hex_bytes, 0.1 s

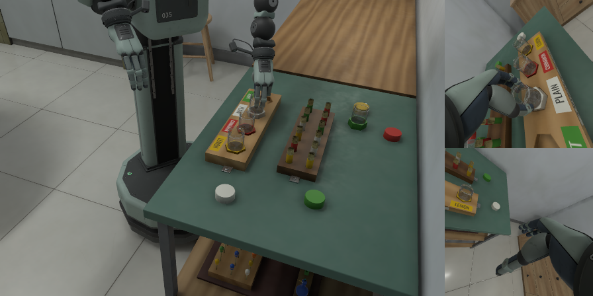R -191 436 839, 0 100 0, 48 0 -88, 81, tips 13 -10 103, 18 89 104, 3 90 105, -11 90 102. L 119 589 998, -1 100 0, -8 0 100, 37, tips 13 -14 104, 20 -64 105, 4 -63 105, -9 -36 47. Base. Camera 667, 2 61 79, 100 -3 0

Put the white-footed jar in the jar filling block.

8008008008008008000008008008008008008008008008008008008008037FE822800800800BA9800800800800800800800800800800800800800800800
